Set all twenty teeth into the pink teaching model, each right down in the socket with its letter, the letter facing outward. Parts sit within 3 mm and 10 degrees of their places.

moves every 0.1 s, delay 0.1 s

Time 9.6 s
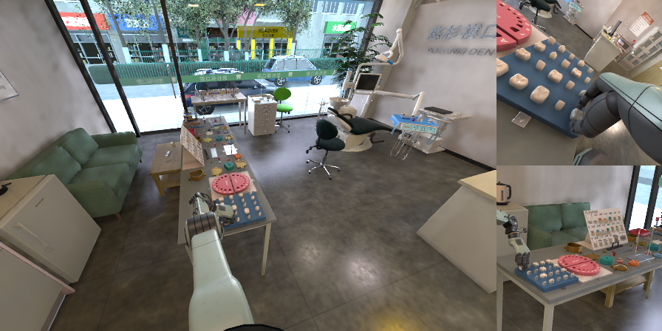C535 R470711410501600501597498524014t519531649i520577652m508552590r487548580e469612329 E505536

Rt502518496i503482494m500499496r500500496
Rt502519495i503480494
Rm500500496r500500496
Rm500500496r500500497
Rm500500496r500500497
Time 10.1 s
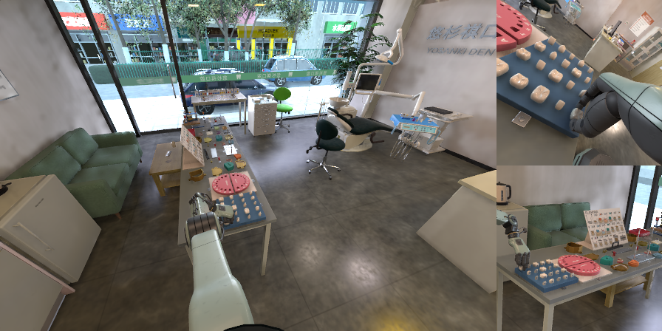C535 R470711410501600501597498524011t519533649i521576651m508552586r487548576e469612329 E505536

Rm500500496r500501497
hold
R500507498m500500496r500501497
R500503498e502498499
R500494498m500501497r500501497e501485502
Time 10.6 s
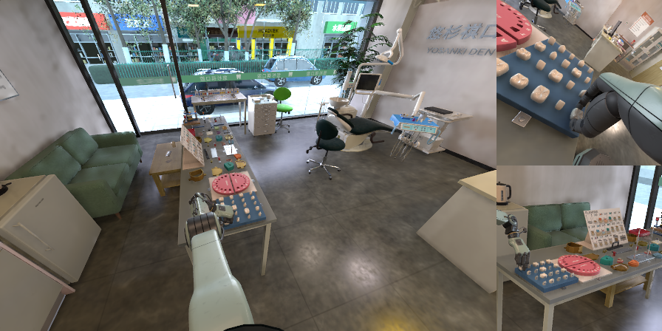C535 R470711410501600501597498524011t519533649i521576651m508552580r487549571e469612329 E505536

R500484499e498466507
R500477499500500501500e497461509
R501476499m500501499r499502499e499470504
R501479499e501479500
R500485500e503498492
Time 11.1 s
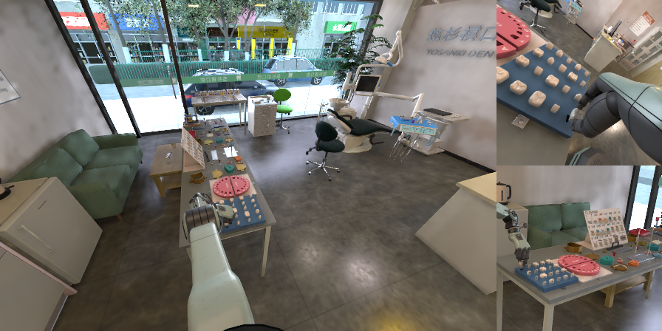C535 R470711409500600500597500524012t519533649i521576651m508553577r487550568e468605331 E505536

R500493500e504512489
Re502510494
hold
hold
hold
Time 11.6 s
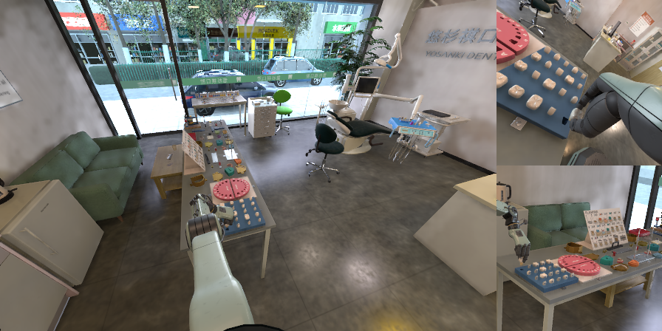C535 R471713408500600500597500524012t519533649i521576651m508554576r486552567e469613328 E505536

R501501502500499500500e504517492
R503501502500497500500e509533483
R506500499500497500500
R506498499500497500500
R505499499500497500500
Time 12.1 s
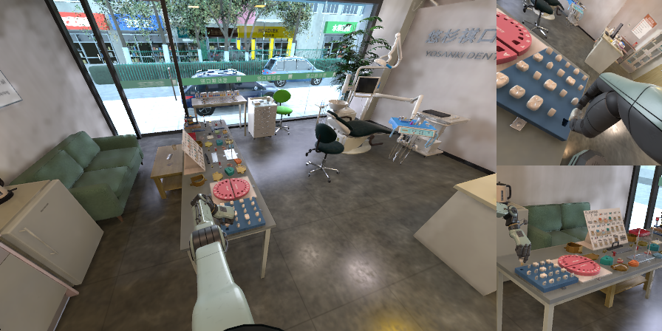C535 R472713409500600500596500527012t519533649i521576651m508554576r486552567e472624322 E505536

R506500501500496500500
R512500502500493500500
R519498503501489500500
R525498502501484500500
R530498502500481500500
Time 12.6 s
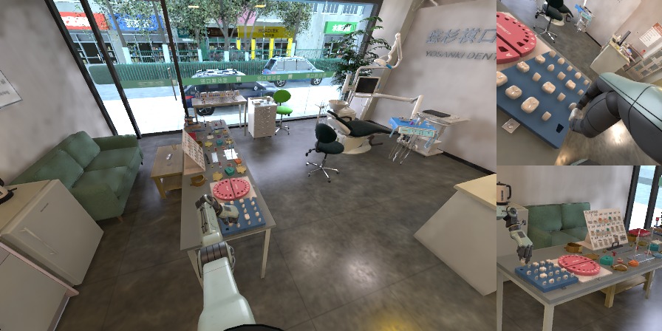C535 R477713409500600500593500537012t519533649i521576651m508554576r486552567e479635314 E505536

R535497503500478500500
R539497505500476500500
R540497505501475500500
R540497504501474500500
R539497504500475500500
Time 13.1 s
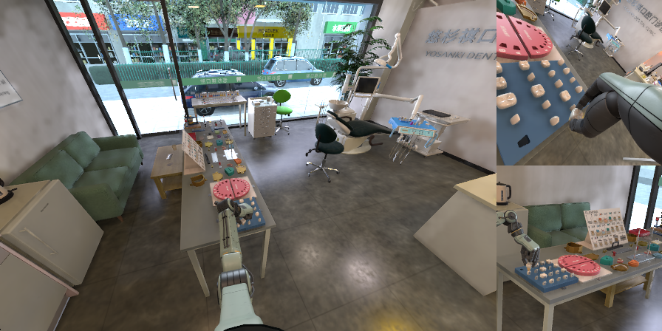C535 R497711412500600500567500574012t519533649i521576651m508554576r486552567e494650301 E505536

R538497504500477500500
R535497504501478500500
R531498503500480500500
R528498503500482500500
R526497504501483500500
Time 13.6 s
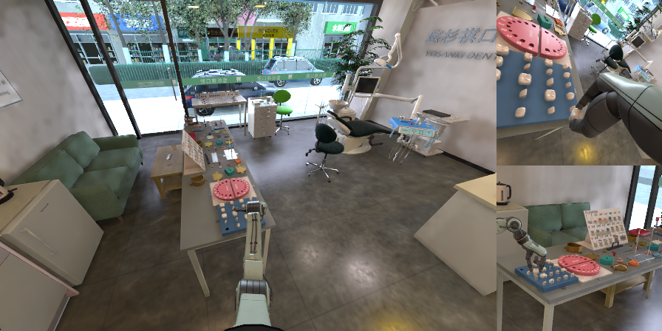C535 R517709414500600500529500596012t519533649i521576651m508554576r486552567e507653298 E505536

R523498502500485500500
R520498502500487501500
R517499502500489501500
R514500502500491500500
R509499501500495500500
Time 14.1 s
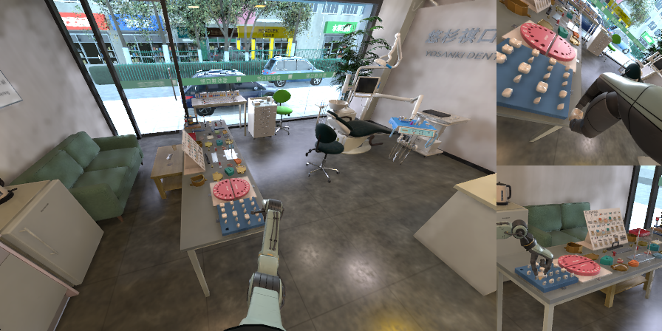C535 R528708415500600500504500600012t519533649i521576651m508554576r486552567e516650301 E505536

hold
hold
hold
hold
B501500501
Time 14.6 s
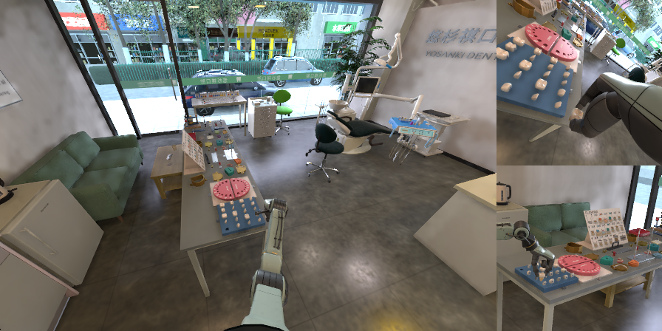C535 R532708415500600500497500600012t519533649i521576651m508554576r486552567e517649302 E505536

B505500503
B513500508
B522500513
B530500518
B537501523
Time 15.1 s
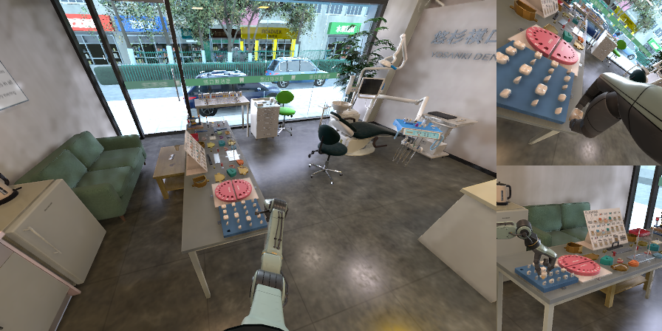C535 R532708416499600500498499600012t519533649i521576651m508554576r486552567e517649303 E505536

R499501502 B543501527
B548501529
B553502531
B556502535
B559502535
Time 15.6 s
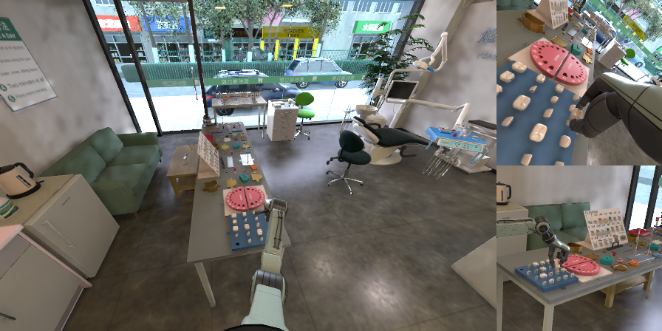C535 R531708416499600500498500600012t519533649i521576651m508554576r486552567e517649302 E505536

R499501501 B561502535
B561502536
B560502536
B558502535
B555502533
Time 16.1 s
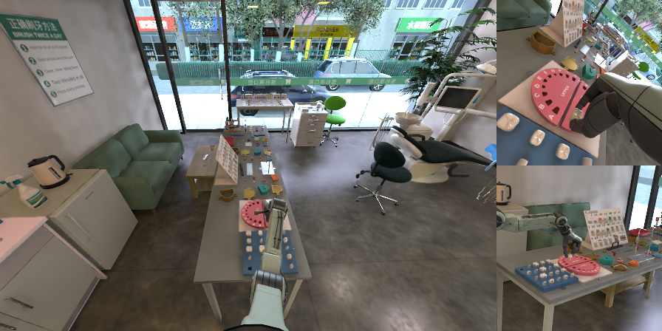C535 R531708415500600500497500600012t519533649i521576651m508554576r486552567e517649301 E505536

B551502530
B546501527
B540501523
B533501520
B525501515
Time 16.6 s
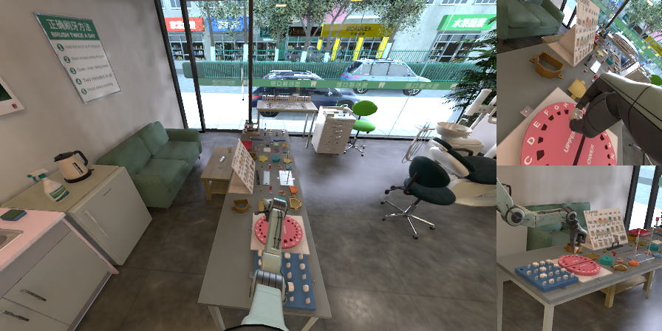C535 R531708415500600500498500600012t519533649i521576651m508554576r486552567e517649301 E505536

R501498498 B518501510
B510501505
hold
hold
hold
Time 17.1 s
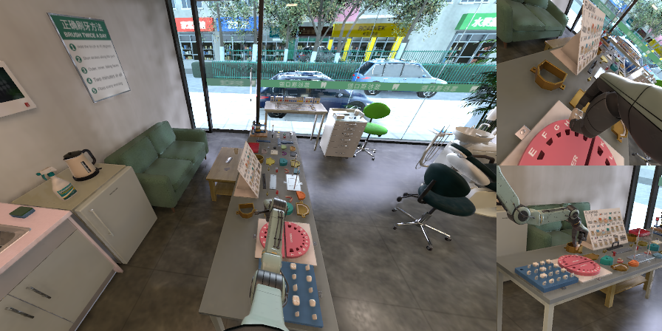C535 R531708415500600500498500600012t519533649i521576651m508554576r486552567e517649301 E505536

R500500500
hold
hold
hold
hold
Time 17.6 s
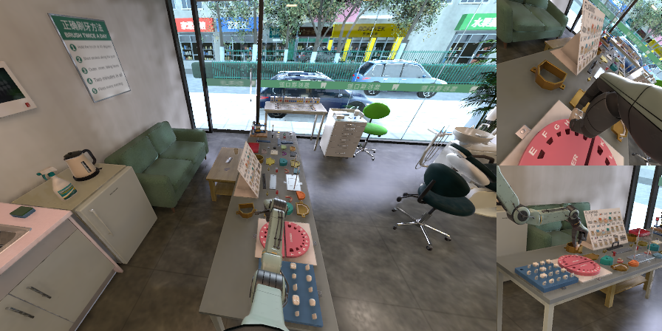C535 R532708415500600500498500600012t519533649i521576651m508554576r486552567e517649301 E505536

R507498499500497500500 B500500500
R514497499500494500500
R519497499500493500500
R522499498500492500500
R522504498500491500500
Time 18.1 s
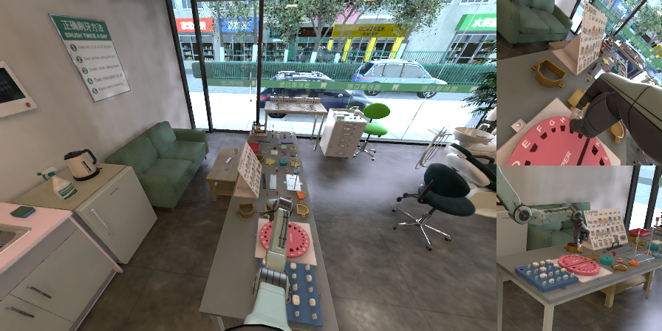C535 R537707415500600500490500600012t519533649i521576651m508554576r486552567e521648303 E505536

R518510498500493500500
R510514499500496500500
R503517499
R500514500
R500510500
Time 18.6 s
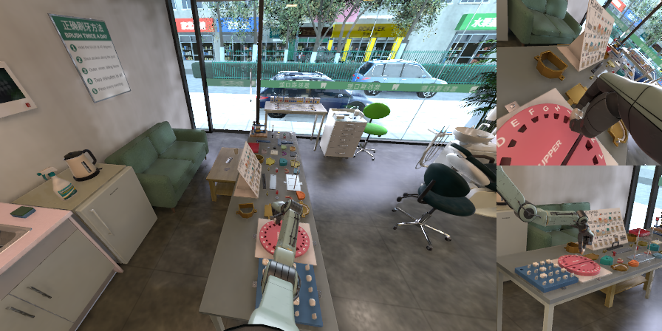C535 R544713414500600500480500598012t519533649i521576651m508554576r486552567e526644306 E505536

R500506500
hold
hold
hold
R498501501t502521494i504477492
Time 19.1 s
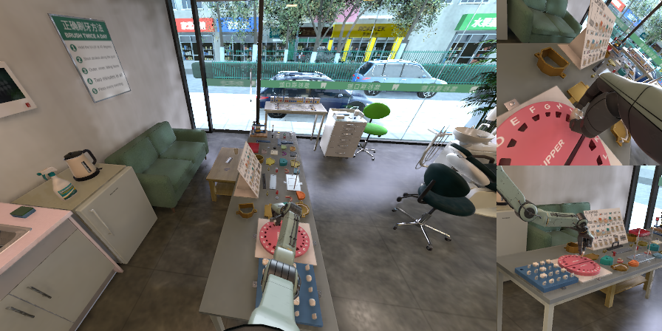C535 R544716414500600500480500598012t519533649i521576651m508554576r486552567e526643306 E505536

R497502502t503531490i506468487
R498506501t503532489i506466486
R500511500t503533488
R500511500
R500508500
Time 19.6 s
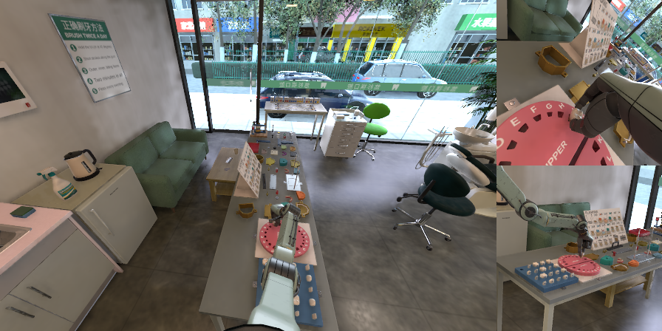C535 R544720415500600500480500598011t519534649i523575651m508554576r486552567e527642308 E505536

R500507500
R500509499
R500511499
R500510500t505532489i504466485
R500507500
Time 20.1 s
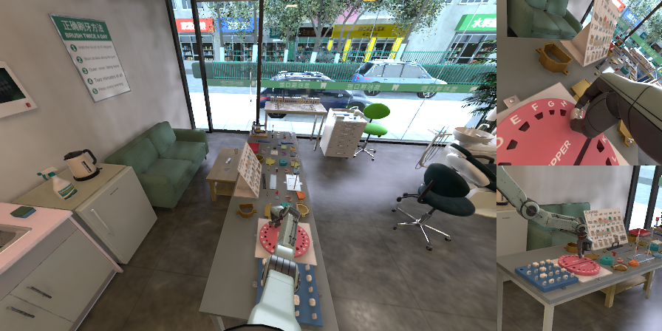C535 R544724415500600500480500598011t518534649i523575651m508554576r486552567e527641309 E505536

hold
hold
R500504500t505525492i504475490
R500503499t502509498i501491498
R500502499t499500500i500501500
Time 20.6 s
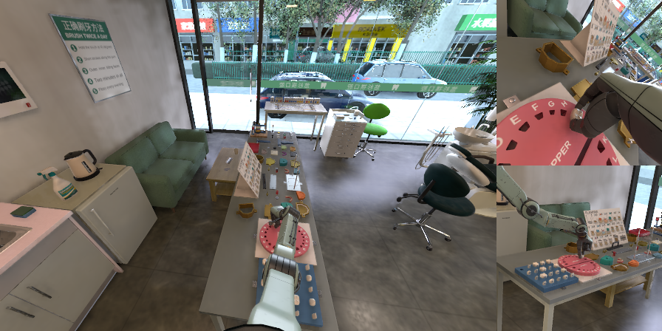C535 R544724416500600500480499598012t519533649i523574651m508554576r486552567e527641310 E505536

Rt499500500i499501500
R500501499t499500500i499501500
R500498500i500501500
R500492500t500498500i499503500
R500485499t501495499i499508499m500499504r500498503
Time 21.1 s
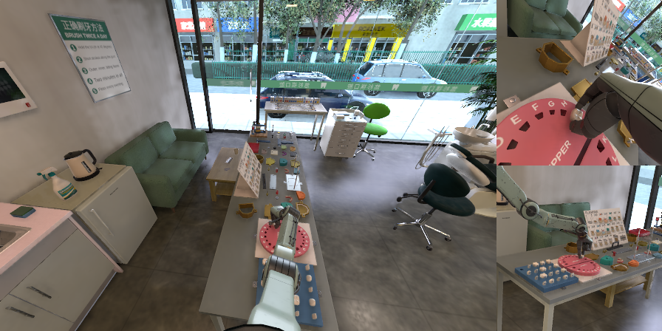C535 R544723415500600500480500598015t518531649i522577651m508554576r486552567e527641309 E505536

R498481494500497500500t501493499i498509499m500500507r501497507
R496480487500493500500t501497499i499506499m500500507r501497508
R494485479500489500500t501500500i499502500m500500507r500498508
R492491473500486500500t501502500i500499500m500499506
R491494467499484500500r500500503
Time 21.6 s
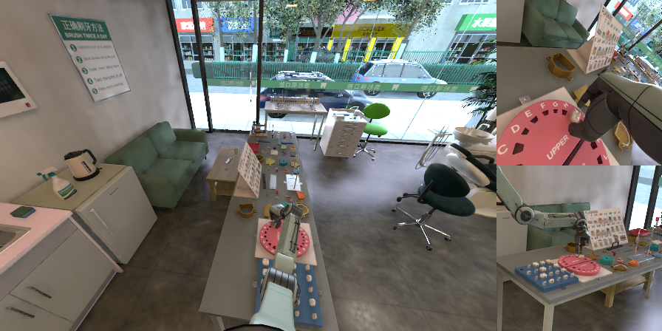C535 R542714408500600501468499595024t519526648i520586650m508553585r486548577e526647302 E505536

R490495464499482500500i500499500r500500502
R489497463499481501500m499500502
R489499462499481501500r500500501
R489499463499480501500
R489500463499480501500
